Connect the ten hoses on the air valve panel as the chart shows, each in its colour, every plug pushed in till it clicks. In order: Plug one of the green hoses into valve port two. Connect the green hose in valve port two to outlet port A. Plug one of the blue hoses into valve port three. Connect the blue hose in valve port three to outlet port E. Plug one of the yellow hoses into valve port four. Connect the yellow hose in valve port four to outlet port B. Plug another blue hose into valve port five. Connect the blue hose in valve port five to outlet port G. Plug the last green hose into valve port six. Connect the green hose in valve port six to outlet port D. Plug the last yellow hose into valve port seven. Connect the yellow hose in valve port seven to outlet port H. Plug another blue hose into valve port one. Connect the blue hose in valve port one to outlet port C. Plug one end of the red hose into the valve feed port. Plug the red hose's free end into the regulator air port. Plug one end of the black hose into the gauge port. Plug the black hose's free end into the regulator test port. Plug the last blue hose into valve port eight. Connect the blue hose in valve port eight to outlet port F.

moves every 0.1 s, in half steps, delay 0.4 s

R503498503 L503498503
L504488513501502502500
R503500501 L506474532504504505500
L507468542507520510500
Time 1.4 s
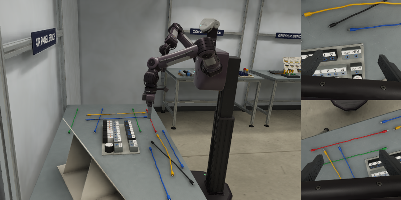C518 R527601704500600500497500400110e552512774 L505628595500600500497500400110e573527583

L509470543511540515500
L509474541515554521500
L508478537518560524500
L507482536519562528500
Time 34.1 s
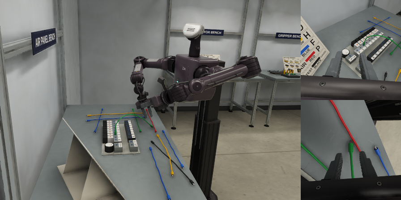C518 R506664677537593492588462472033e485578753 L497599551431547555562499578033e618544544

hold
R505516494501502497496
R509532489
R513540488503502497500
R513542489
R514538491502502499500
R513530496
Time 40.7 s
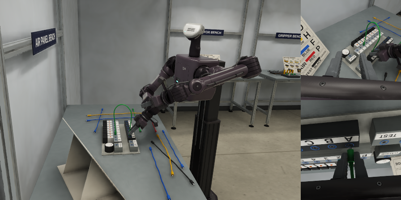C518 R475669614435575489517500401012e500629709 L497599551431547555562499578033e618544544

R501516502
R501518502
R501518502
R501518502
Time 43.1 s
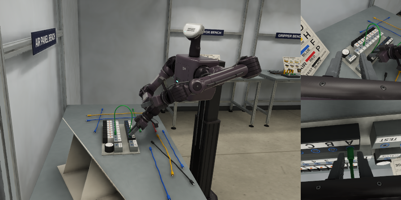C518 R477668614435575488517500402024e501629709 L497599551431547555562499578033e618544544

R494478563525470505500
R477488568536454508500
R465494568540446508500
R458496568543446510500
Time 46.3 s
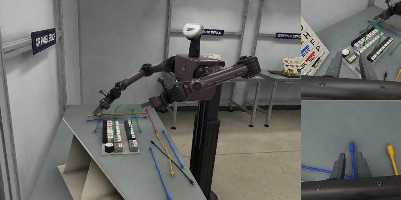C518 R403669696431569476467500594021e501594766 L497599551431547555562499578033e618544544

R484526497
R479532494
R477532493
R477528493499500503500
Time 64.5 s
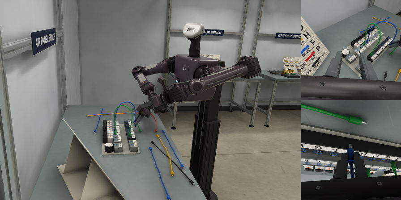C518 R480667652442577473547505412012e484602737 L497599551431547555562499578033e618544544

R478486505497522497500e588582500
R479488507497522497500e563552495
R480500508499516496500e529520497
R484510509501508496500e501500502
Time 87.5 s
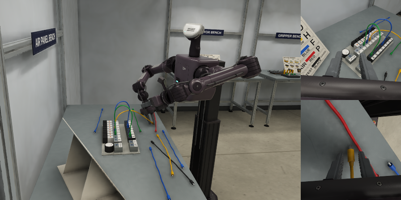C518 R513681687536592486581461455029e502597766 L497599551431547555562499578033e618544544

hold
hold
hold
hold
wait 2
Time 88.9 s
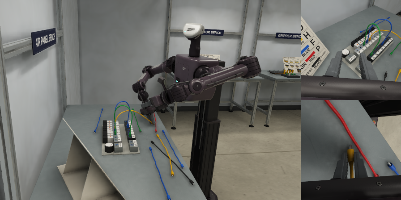C518 R514681687536592486581461455012e504600767 L497599551431547555562499578033e618544544

R466482418493520525500
R459488410491530537500
R455490409486536542500
R453488412484538543500
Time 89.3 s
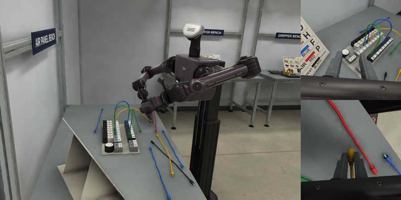C518 R510675679532593483580464453012e499601761 L497599551431547555562500578033e618544544

R452488414484542543500
R448488416484544543500
R448486420485546540500
R451482425487546538500
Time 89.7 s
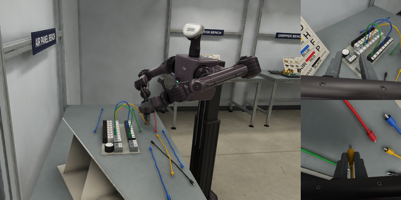C518 R501673659501596472575481436012e495609750 L497599551431547555562499578033e618544544

R461480441491536532500e545584408
R470484459495526523500e583596438
R477488474497524518500e567564458
R476486476498524520500e525524461
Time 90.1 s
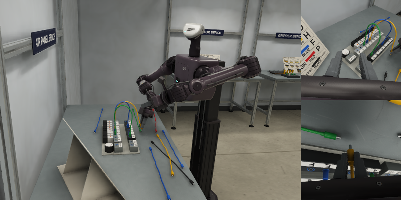C518 R489670641462587468553493416012e493619731 L497599551431547555562499578033e618544544

R469480468497528518500e508510453
R460476460500530515500e505508444
R465484469502522508500e500500452
R476500484503510501500e489492472
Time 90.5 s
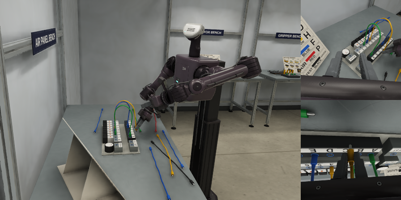C518 R483667631442578475535496406012e506633720 L497599551431547555562500578033e618544544

R486506496502504499500
R495504504
hold
hold
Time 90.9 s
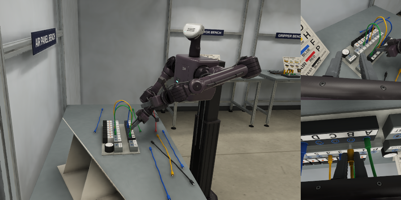C518 R475663623432572488517499402012e506634710 L497599550431547555562499578033e618544544

hold
R501502502
R501506504
R501510504
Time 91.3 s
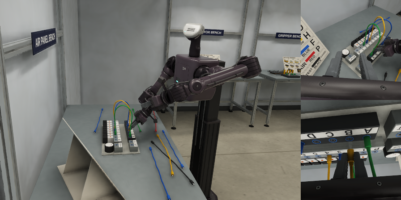C518 R474664623432573489516500401012e506634710 L497599551431547555562500578033e618544544

R501510504
R501510504
R501508502500498500500
R501508502
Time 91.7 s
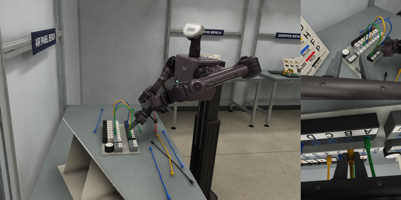C518 R474666623432573489516500401012e505633710 L497599551431547555562499578033e618544544

R503508501
R503508501
R503510501
R503512501500500500500
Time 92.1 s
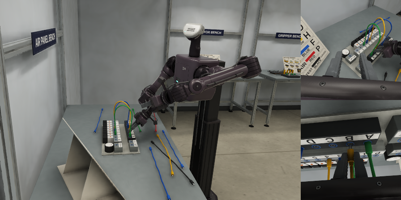C518 R473668623432573488517500402012e502631711 L497599551431547555562499578033e618544544

R501512502
R501514502
R501516502
R501518502
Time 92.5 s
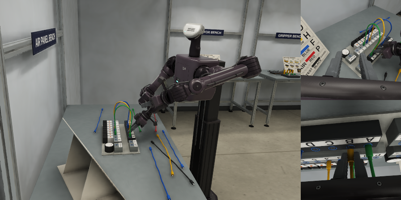C518 R474670623432572489517501401012e501630710 L497599551431547555562500578033e618544544

R501518502
R501520502
R501526502
R501524502
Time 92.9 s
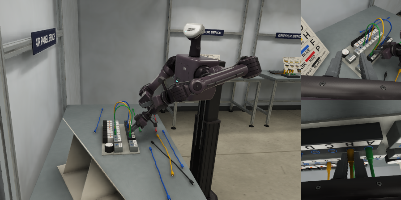C518 R474671623431572489517501401012e499628710 L497599551431547555562500578033e618544544

R501518502
R501514502
R503508503
R503506503
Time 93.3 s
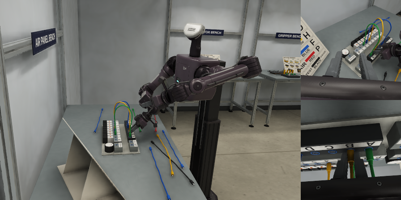C518 R474671623430571489516500401012e498627710 L497599551431547555562500578033e617544544

hold
hold
R503502501
R503496501499500498514
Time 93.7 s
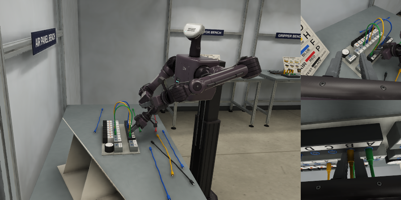C518 R474671623431572489517501401012e499629710 L497599551431547555562499578033e617544544

R503496501499500498512
hold
hold
hold
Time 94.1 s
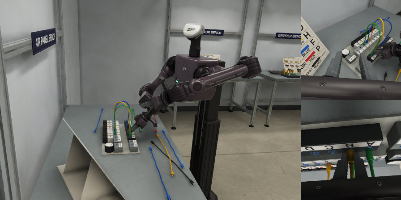C518 R474671623432572489517501401012e500629711 L497599551431547555562499578033e618544544

hold
R501498504
R510488505
R521474506
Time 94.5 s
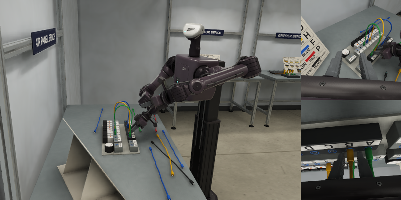C518 R474671623432572489517500401024e500629711 L497599551431547555562499578033e618544544

R535460506
R542452514e563542495
R535462537501500502500e556532518
R522484564503498501500e535518550
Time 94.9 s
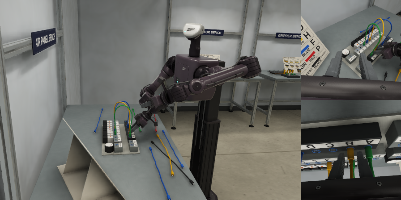C518 R476668623432573489517500401024e504632711 L497599551431547555562499578033e618544544

R507502584508486500500e519504580
R494512594516470497500e503486602
R487512586527456498500e494472600
R484510570533446498500e483462593
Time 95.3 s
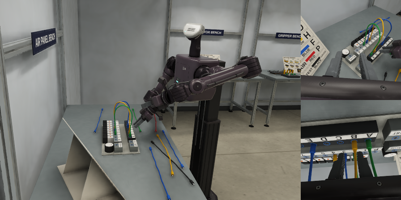C518 R483661631432573489518501402024e516639717 L497599551431547555562499578033e618544544

R481510558532440501500e461440583
R480508550530438503500e426406580
R477506547531438505500e427378582
R472506544531438505500e454380581
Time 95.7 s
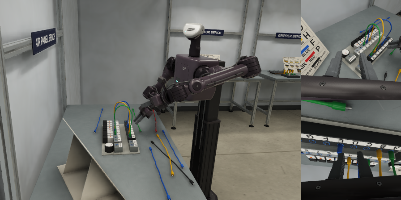C518 R481663649438576482548518414024e515633739 L497599551431547555562500578033e618544544

R473504540527438506500
R473500534524436509497
R472500530523436512500
R470500526523436514500
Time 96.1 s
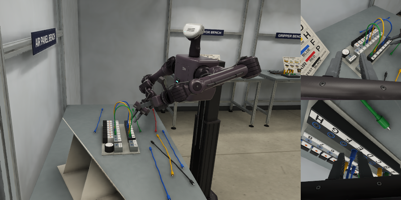C518 R475665659447580473580537452024e501610757 L497599551431547555562499578033e618544544

R467498523522434516500
R467498521520434517500
R466496517516436518500
R465496515515436521500
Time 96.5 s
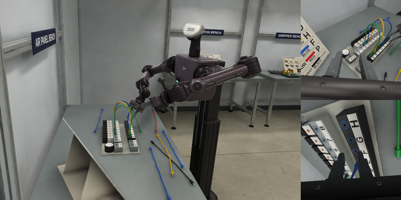C518 R469665665456582464587548503021e503595768 L497599551431547555562500578033e618544544

R464496513515436522500
R463496509514436525500
R463496508512436526500
R462494506510436526500
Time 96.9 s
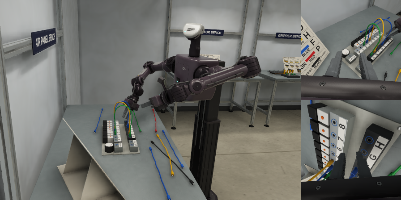C518 R461665669465582455567556550021e505589772 L497599551431547555562499578033e618544544

R461494502509436529500
R458494501507438529500
R460496498506438532500
R457496497504438532500e477502480
